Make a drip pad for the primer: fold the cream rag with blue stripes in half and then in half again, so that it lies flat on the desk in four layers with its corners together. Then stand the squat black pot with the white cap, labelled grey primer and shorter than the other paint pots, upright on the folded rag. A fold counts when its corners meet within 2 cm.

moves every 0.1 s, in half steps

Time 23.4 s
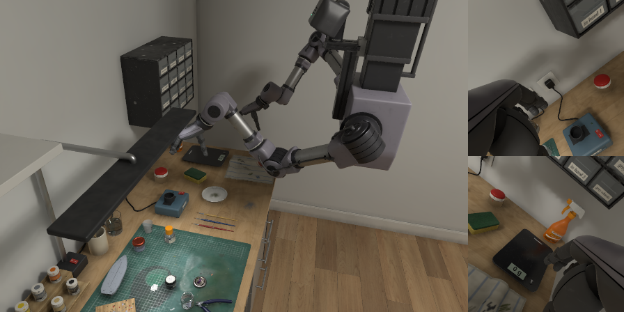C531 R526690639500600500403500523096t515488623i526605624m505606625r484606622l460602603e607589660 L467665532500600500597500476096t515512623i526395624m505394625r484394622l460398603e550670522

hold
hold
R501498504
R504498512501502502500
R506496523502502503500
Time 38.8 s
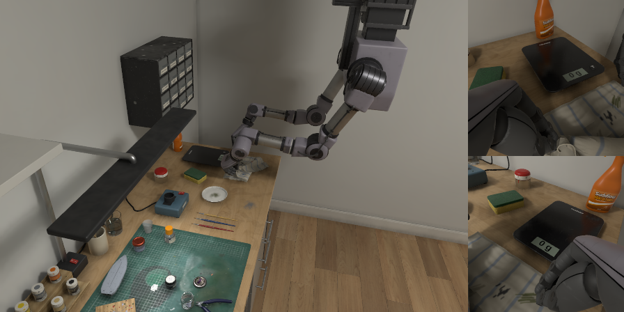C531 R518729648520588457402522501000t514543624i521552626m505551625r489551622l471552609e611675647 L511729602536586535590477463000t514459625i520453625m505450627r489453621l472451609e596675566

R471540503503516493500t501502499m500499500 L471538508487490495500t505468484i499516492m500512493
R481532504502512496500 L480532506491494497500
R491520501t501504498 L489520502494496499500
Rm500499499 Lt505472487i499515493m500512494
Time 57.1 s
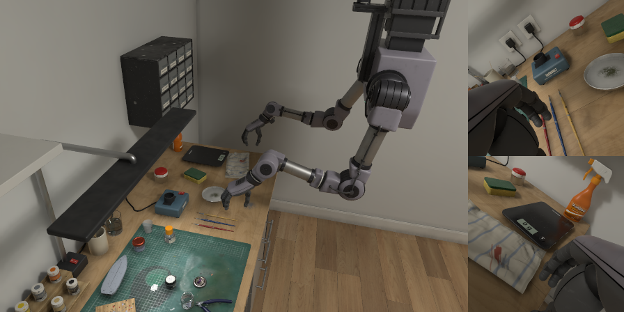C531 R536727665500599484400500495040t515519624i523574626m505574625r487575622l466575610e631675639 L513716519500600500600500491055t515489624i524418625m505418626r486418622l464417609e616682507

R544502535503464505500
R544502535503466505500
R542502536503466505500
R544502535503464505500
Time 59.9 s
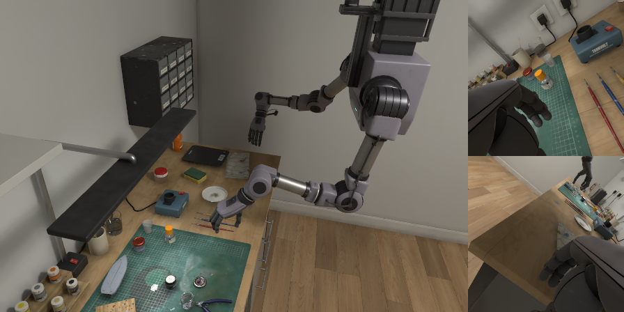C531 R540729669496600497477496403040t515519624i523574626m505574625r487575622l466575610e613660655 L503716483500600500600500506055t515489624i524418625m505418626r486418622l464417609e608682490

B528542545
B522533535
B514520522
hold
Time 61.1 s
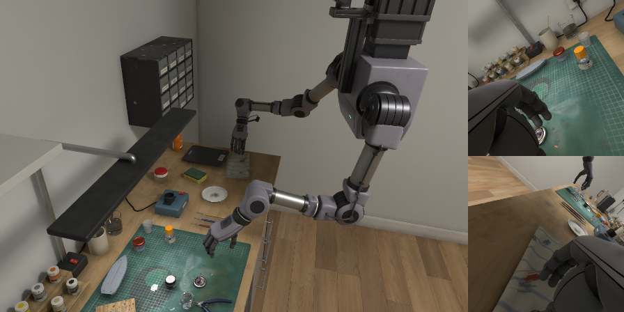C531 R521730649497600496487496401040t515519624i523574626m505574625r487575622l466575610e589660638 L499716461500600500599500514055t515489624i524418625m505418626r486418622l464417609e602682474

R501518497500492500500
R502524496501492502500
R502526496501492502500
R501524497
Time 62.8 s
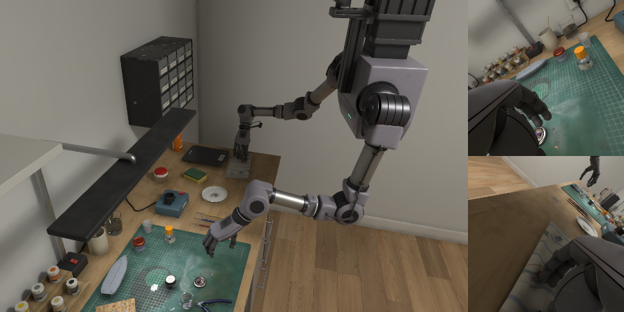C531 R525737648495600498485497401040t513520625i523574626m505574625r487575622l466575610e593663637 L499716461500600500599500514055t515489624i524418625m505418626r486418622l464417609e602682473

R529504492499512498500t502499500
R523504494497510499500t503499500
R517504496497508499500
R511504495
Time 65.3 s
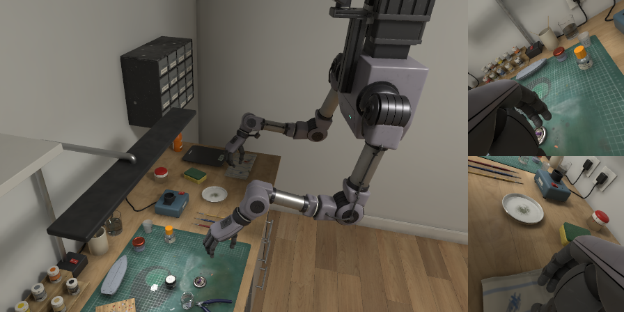C531 R513728612515599499413513453023t515528624i522566626m505566626r488566622l468568610e605678610 L499716461500600500599500514055t515489624i524418625m505418626r486418622l464417609e602682474

R486532483502510499500
R484534491
R479526490
R478520489
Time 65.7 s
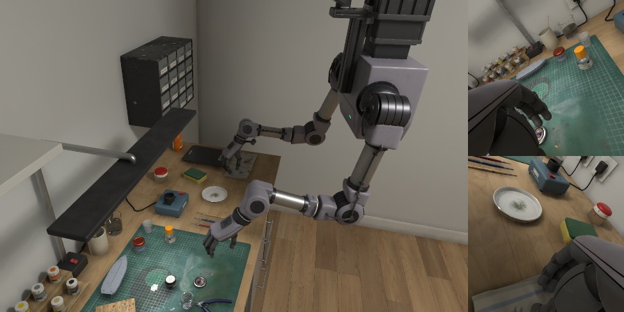C531 R509734609516599499411514457023t515528624i522566626m505566626r488566622l468568610e601679605 L499716461500600500599500514055t515489624i524418625m505418626r486418622l464417609e602682474

R480516492500500500500
R487514495
R492510498
hold
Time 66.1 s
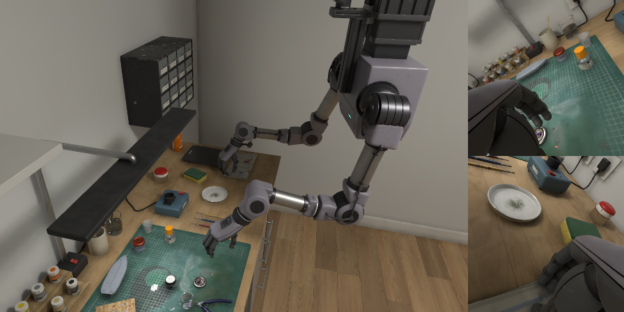C531 R506737607516599499411514457023t515528624i522566626m505564625r488566622l468568610e597678603 L499716461500600500599500514055t515489624i524418625m505418626r486418622l464417609e602682474

hold
R503494501m500503501
R504482502
R506466513501508502500
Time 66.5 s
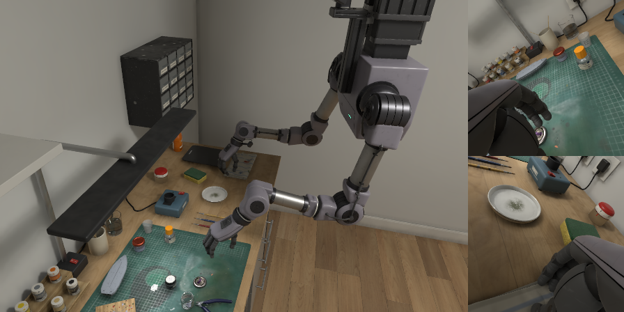C531 R506735607515599499411514457024t515528624i522566626m505566626r488566622l468568610e597679603 L499716461500600500599500514055t515489624i524418625m505418626r486418622l464417609e602682473

R513454525503516505500
R522456543505526507500m500499500
R526468555506532508500
R525484565507536507500
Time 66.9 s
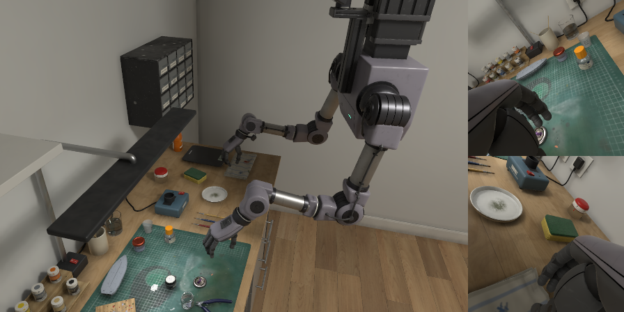C531 R510727615511599500404510473024t515528624i522566626m505566626r488566622l468568610e606679609 L499716461500600500599500514055t515489624i524418625m505418626r486418622l464417609e602682473

R526498569508538504500
R526506569509538503500
R525508568509536503500
R523508569509536503500
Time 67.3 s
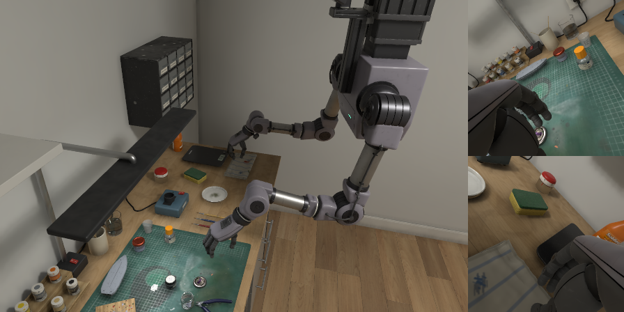C531 R515727630508600503400508500023t515528624i522566626m505566626r488566622l468568610e615678615 L499716461500600500599500514055t515489624i524418625m505418626r486418622l464417609e602682473

R523508569509536503500
R526508569511538505500
R525508568511536505500
R524508566508536504500
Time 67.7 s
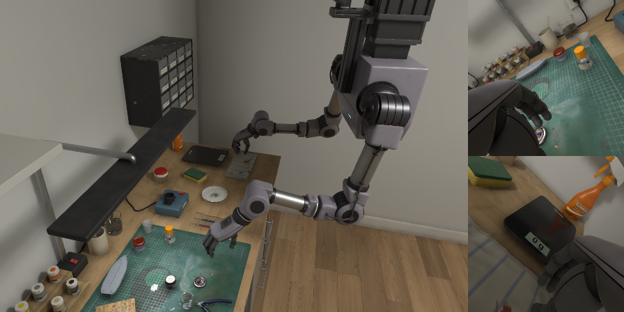C531 R520729645507599508404505527023t515528624i522566626m505566626r488566622l468568610e621676621 L499716461500600500599500514055t515489624i524418625m505418626r486418622l464417609e602682473

R522508567508536504500
R519506552507528503500
R515504539507520503500
R506502520506512501500
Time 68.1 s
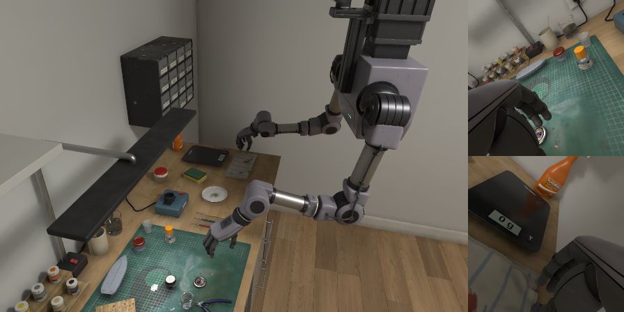C531 R524730656506599511412501547023t515528624i522566626m505566626r488566622l468568610e623674624 L499716461500600500599500514055t515489624i524418625m505418626r486418622l464417609e602682473

hold
R499500498500500500500
hold
hold
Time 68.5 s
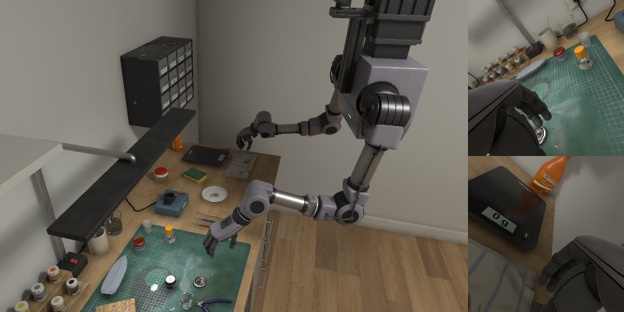C531 R525730657507599512413500548023t515528624i522566626m505566626r488566622l468568610e623674624 L499716461500600500599500514055t515489624i524418625m505418626r486418622l464417609e602682473

R502502499
R499508498501496502500
R496514498503494505500
R494520499505492507500
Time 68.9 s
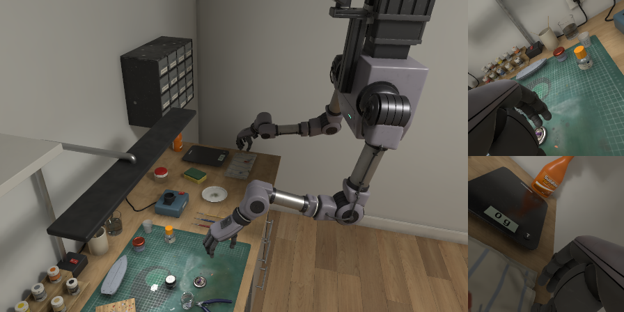C531 R524731657505599513411498547023t515528624i522566626m505566626r488566622l468568610e623674623 L499716461500600500599500514055t515489624i524418625m505418626r486418622l464417609e602682473

R496522498505492507500
R497522499
R498520501
R498518501501500502500
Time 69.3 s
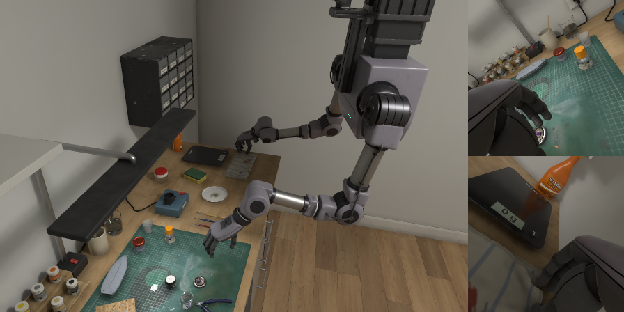C531 R523736657502599515410495543023t515528624i522566626m505566626r488566622l468568610e623675621 L499716461500600500599500514055t515489624i524418625m505418626r486418622l464417609e602682474

R500516500
R502510499
R503508501
R503506501
R503504501t501499501i500502500m500502500r500502500l500501500
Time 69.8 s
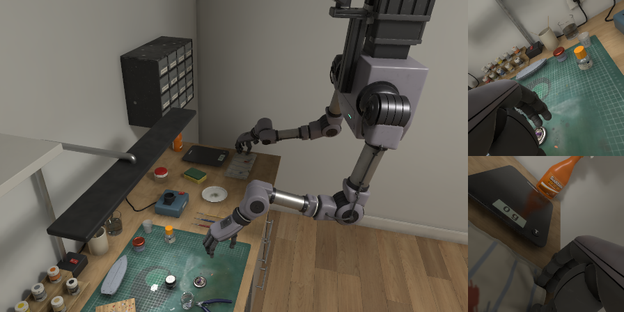C531 R523737657501599515410494543024t515527624i522566626m505566626r488566622l468568610e623676621 L499716461500600500599500514055t515489624i524418625m505418626r486418622l464417609e602681474

R500504500t501498501i500503500l500502500
R498502501l500501500
R497504502t501495500i500504500m500504500r500503500l499503500
R497504502t501498500i500501500m500501500r500501500l500500499
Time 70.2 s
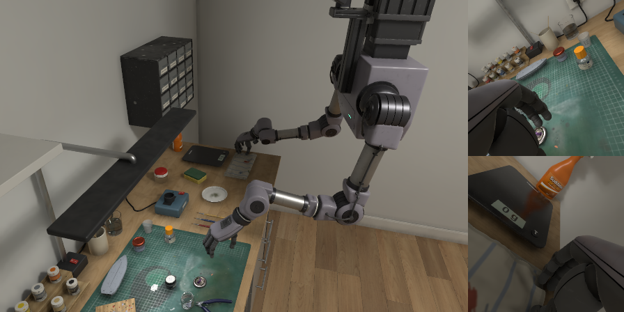C531 R523737657501599515410494543030t515524625i522569626m505569626r487569622l467570610e622676621 L499716461500600500599500514055t515489624i524418625m505418626r486418622l464417609e602682473

R497502502t501495500i500503500m500503500r500503500l499503500
R497502502t501497500i500501500m500501500r500501500l500501500
R495504503t501494500i500504500m500504500r500504500l499505500
R495504503t501497500i500501500m500501500r500501500l500501500
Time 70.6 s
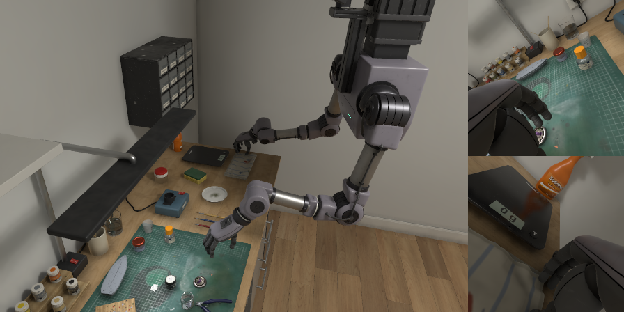C531 R521737658501599515410494543038t515520624i523572626m505572626r487572622l467573609e621676621 L499716461500600500599500514055t515489624i524418625m505418626r486418622l464417609e602682473

R497504502t501495500i500504500m500504500r500504500l499504500
R498504501t501494500i500505500m500505500r500505500l499505500
R498504501t501494500
hold
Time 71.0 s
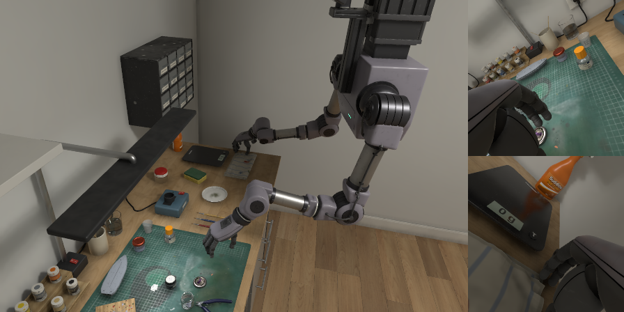C531 R521737658501599515410494543046t515516624i523577626m505577626r487577622l466578609e620676621 L499716461500600500599500514055t515489624i524418625m505418626r486418622l464417609e602682473

Rt501496500
hold
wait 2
R505502497503500508500t500500501i500499500m500499500r500498500l500498500
R509502496508498522500t500506500i500497499m500498499r500495500l501495500
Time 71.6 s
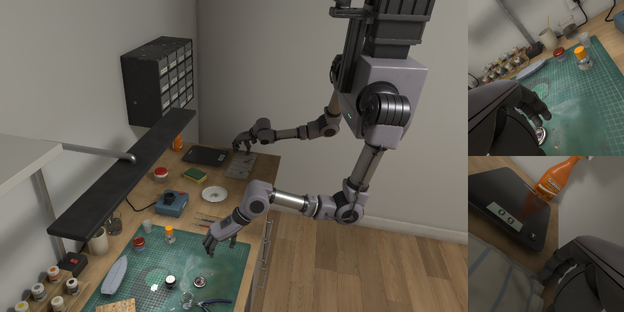C531 R521737658497598517410490543048t515514624i523577626m505577626r487576622l466577609e621676621 L499716461500600500599500514055t515489624i524418625m505418626r486418622l464417609e602682473

R514502495512496531500t500502501i500498500m500498500r500499500l500499500
R515502494514498531500t500505500i500497500m500497500r500498500l501498500
R514504493512500528500t500505500i500496500m500495500r500496500l501496500
R513508494508500519500i500495500m500495500
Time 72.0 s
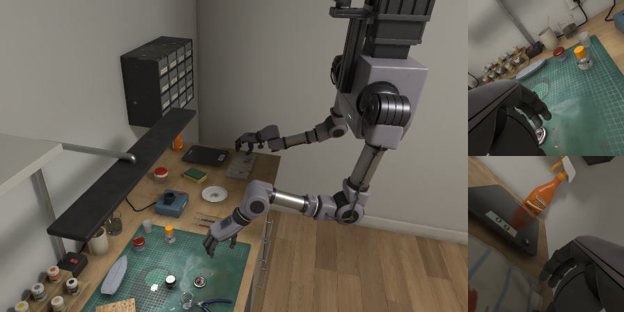C531 R523735657478594526414469540036t514521624i523573625m505572625r487572622l467573609e630676619 L499716461500600500599500514055t515489624i524418625m505418626r486418622l464417609e602682473

R509510496502500506500t501504500i500495500m500495500r500495500l501495500
R504510499497500495500t501503501i500496500m500496500r500496500l501496500
R501508502491500484500t501502501i500497500m500497500
R499508503489500476500t502498501i500499500m500499500
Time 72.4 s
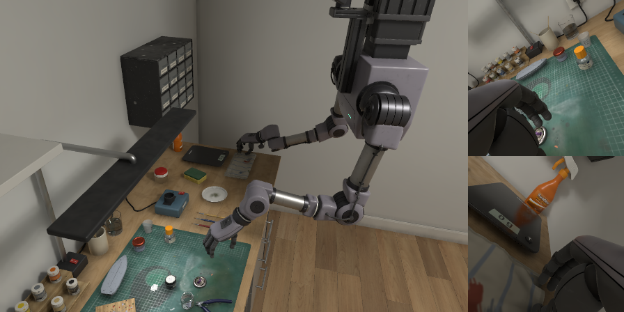C531 R524736657484596522412476541025t514528624i522568625m505567625r487567622l468568609e630675619 L499716461500600500599500514055t515489624i524418625m505418626r486418622l464417609e602682473

R497506502488500472500t502503499i500496499m500497499r500496500l501496500
R496506501487500470500t501499501i500499500m500499500r500500499l500499500
R496504501490500475500t501501500i500499500m500499500r500498500l500498500
R497502499494500485500t501505500i500498500m500499500r500497500l501497500
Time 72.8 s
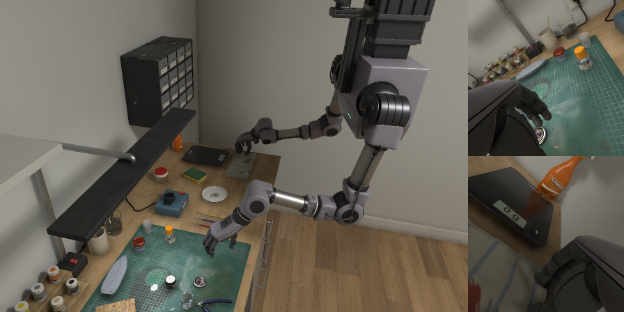C531 R523737657502599514409496542022t515530624i522566625m505566625r488566621l468566609e623675621 L499716461500600500599500514055t515489624i524418625m505418626r486418622l464417609e602682474

R499504498t501504499l501497500
R497504499499500498500t500499500i500500499m500501500r500501500l500501500
R496504501499500498500t500493501i500504500m500504500r499506500l499506500
R495504503t500490501i501507501m500506500r499509500l498508500
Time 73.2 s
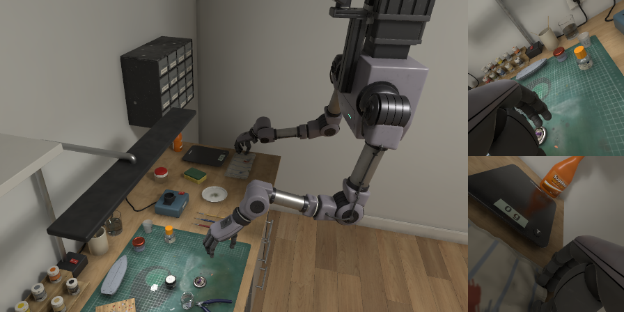C531 R522737657504599513409498542022t515530624i522566624m505568625r487567621l468567609e621675622 L499716461500600500599500514055t515489624i524418625m505418626r486418622l464417609e602682474

R495504503i500505501m500503500r500505500l499505500
R497504502499500498500t500489501i501508501m500504500r500505500l499505500
R498506501t500492501m500502500r500502500l500502500
R497506502t500489500i501511501m500505500r500505500l499505500
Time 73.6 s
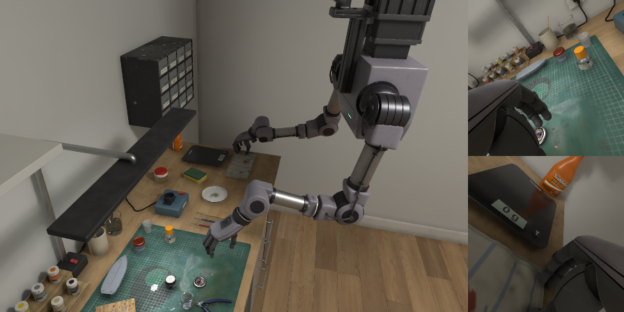C531 R521737658505599513409499542034t515522624i522569625m505572625r487573622l467573609e620675622 L499716461500600500599500514055t515489624i524418625m505418626r486418622l464417609e602682473

Rt500489500i501512501m500504500l499504500
R500506500i501513501
Rt500492500i501514501
Ri501512501
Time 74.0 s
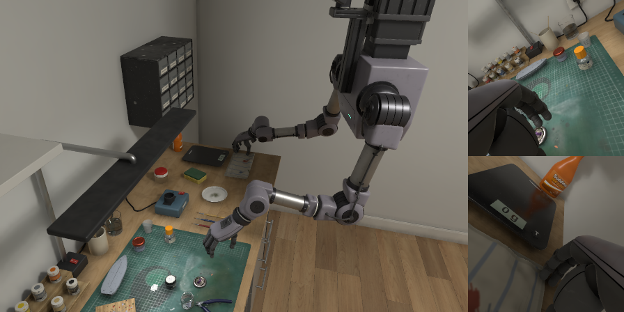C531 R521737658504599513409499542049t515513624i523577625m505576625r487576622l466577609e619675622 L499716461500600500599500514055t515489624i524418625m505418626r486418622l464417609e602682473

Ri501510501
Rt500505500i500499500m500499500r500498500l501498500
R502506499t500514499i499492499m500497499r500495500l501495500
Rt501523497i499487499m500495499
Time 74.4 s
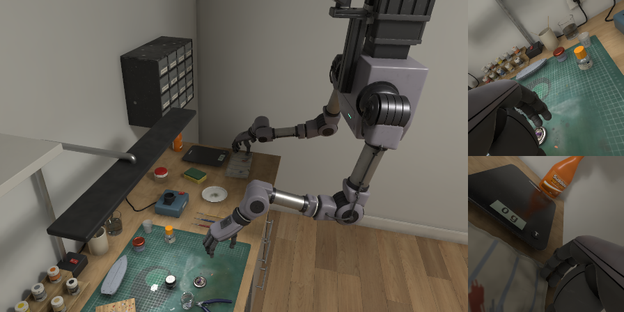C531 R521737658504599513409498542041t515520624i523577625m505574625r487573622l466573609e619675622 L499716461500600500599500514055t515489624i524418625m505418626r486418622l464417609e602682473

Rt502524495i499485498m500495499
Rt501514497i499490499m500495499r500496500l501497500
Rt500503500m500496500r500495500l501495500
Rt499496503i500499501r501494500l501494500
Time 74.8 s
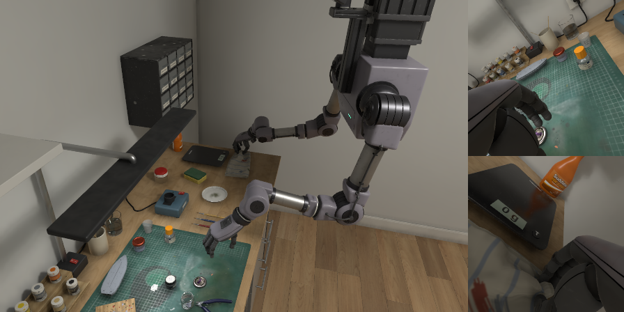C531 R521738658504599513409499542016t516536621i522565624m505568624r487568622l467569609e619675622 L499716461500600500599500514055t515489624i524418625m505418626r486418622l464417609e602682474

Rt499494503m500498501r500495500l501495500
Rt499495502m500498501r500496500l501496500
Rm500498501r500496500l501496500
Rt500497501
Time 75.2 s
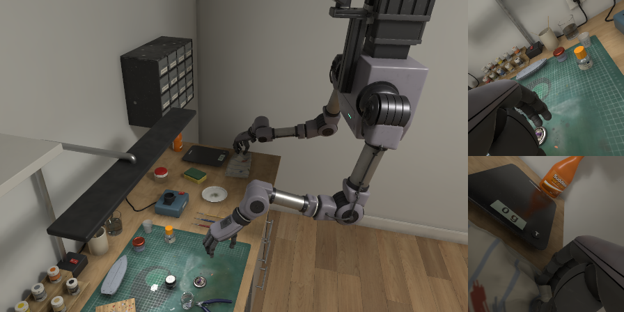C531 R521737658504599513409499542019t515531623i522565624m505566625r488562622l469563609e619675622 L499716461500600500599500514055t515489624i524418625m505418626r486418622l464417609e602682474

Rt500497501m500499500r500498500
R504506499502500503500m500499500r500498500l500499500
R504508499505500507500i500501501l500499500
R506508498505500507500i500501501
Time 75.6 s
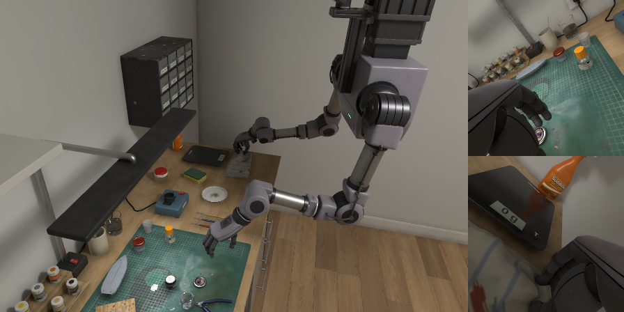C531 R521737658501599515409495542020t515530624i522565625m505565625r488560622l469561609e620676621 L499716461500600500599500514055t515489624i524418625m505418626r486418622l464417609e602682473

Rl500499500
R506508498t500494501i500503501m500503501r500504501l499503500
R508508497t500487501i501511501m500511501r499510501l498512501
R509508496499500498500t500481501i502517500m500514500r498521500l497515501
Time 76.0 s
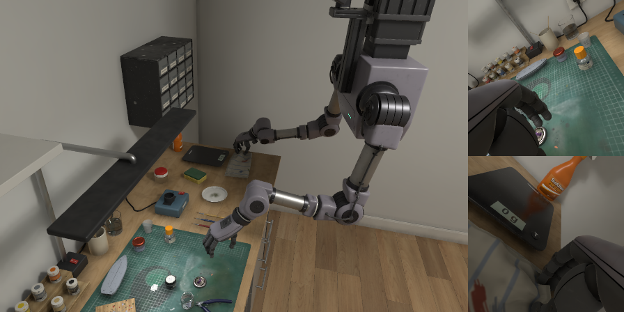C531 R521737658501599515409494541029t515527624i523571626m505571626r488566623l467568610e621676621 L499716461500600500599500514055t515489624i524418625m505418626r486418622l464417609e602682473

R509508496t500480501i502516500m500513500l496518500
R511508498499500498500t501482500i501512499m500509499r499513499
R512508496499500496500t501485500i500504500
R512508496t501487500r500503500
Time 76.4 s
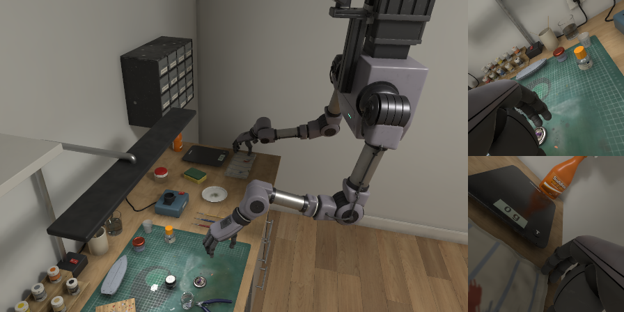C531 R523737657503599514409497541059t514510624i524585625m505583625r486583622l464583610e622676621 L499716461500600500599500514055t515489624i524418625m505418626r486418622l464417609e602682474

R509508496499502498500t501490500i500499500m500501500
R509506496i500499500
R511506495t502497500i500501500l500501500
R509506496500500500500t501508500i500498500m500499500r500496500l500498499
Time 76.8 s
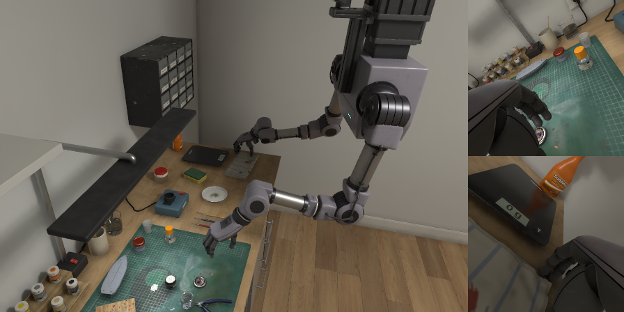C531 R524737657504599514409498542065t515504624i524585625m505583625r486584622l464583610e622676621 L499716461500600500599500514055t515489624i524418625m505418626r486418622l464417609e602682474

R509506496t501515500i500495500m500497500r500495500l501495500
R509508496t501522499i499490499m500495499
R509508496500500500500r500496500l501497500
Rt501510499m500495499r500495500l501496500
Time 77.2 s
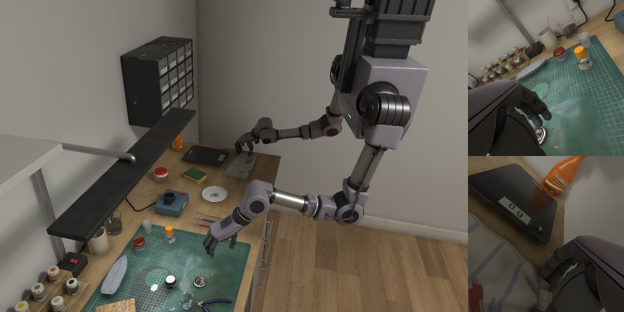C531 R525737656504599514409498542040t514523623i523577625m505578624r486578622l465578610e624675621 L499716461500600500599500514055t515489624i524418625m505418626r486418622l464417609e602682473

Rt501503500i500496500m500495500r501493500l501494500
Rt501499501r501494500l501494500
Rt501498501r500495500l501495500
Rt501498501m500498501r500497500
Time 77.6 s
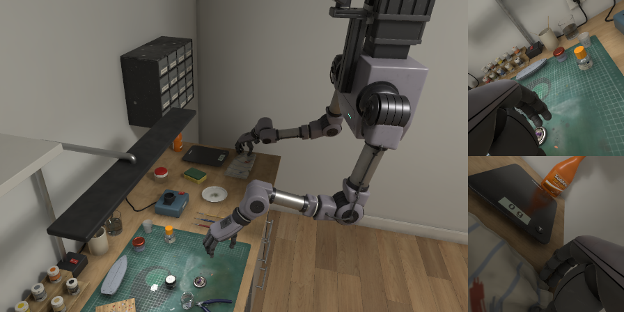C531 R525737656504599514409498542036t515524624i523575625m505574624r487571622l467571610e624675621 L499716461500600500599500514055t515489624i524418625m505418626r486418622l464417609e602682473

Rr500497500l501497500
R504506499
R504490499497500502500t501497500r500499500l500499500
R506470501493500505500m500501500r500503500l499503500
R502454503492500506500t500497501i500500501r499506500l499506500
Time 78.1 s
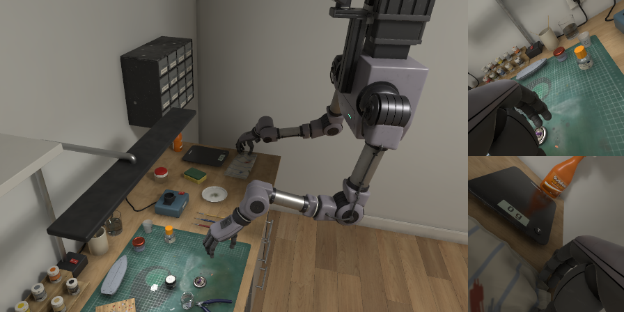C531 R526735656503599511409498542037t515521624i523574625m505573625r487569622l467570610e625674623 L499716461500600500599500514055t515489624i524418625m505418626r486418622l464417609e602682473

R499452503492500506500m500502500
R500468500493500505500t500499500m500501500
hold
hold
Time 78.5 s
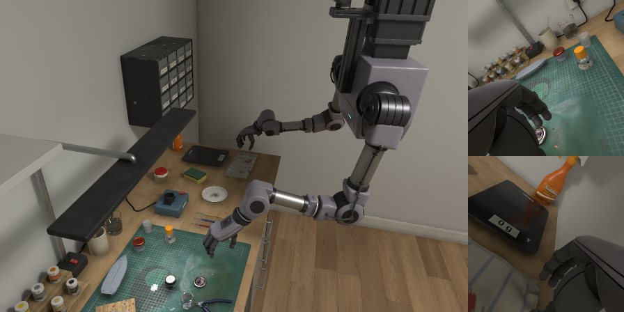C531 R526728656500600507409497542040t515520624i523574626m505574625r487574622l466575610e628671629 L499716461500600500599500514055t515489624i524418625m505418626r486418622l464417609e602682473

hold
hold
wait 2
R499500503
hold
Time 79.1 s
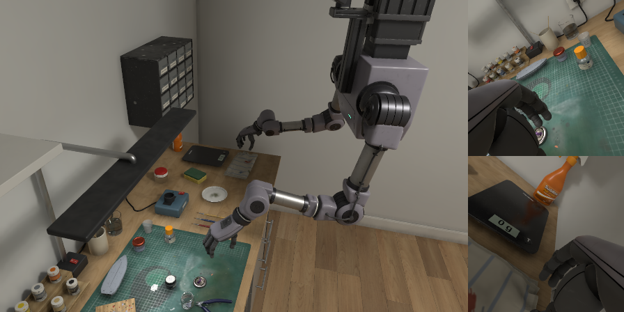C531 R526728656500600507409497542040t515520624i523574626m505574625r487574622l466575610e628671629 L499716461500600500599500514055t515489624i524418625m505418626r486418622l464417609e602682474

hold
hold
R500502500502500499500
R503510501506500498500
R506518501508500497500
